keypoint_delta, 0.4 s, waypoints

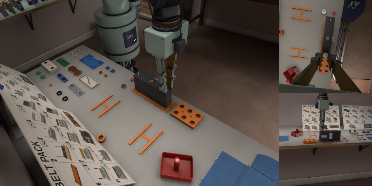R 58 484 521, 0 100 0, 70 0 71, 22. Base. Camera 606, -7 71 70, 100 9 0

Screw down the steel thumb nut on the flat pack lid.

R500499500486500493513500508 B500500500
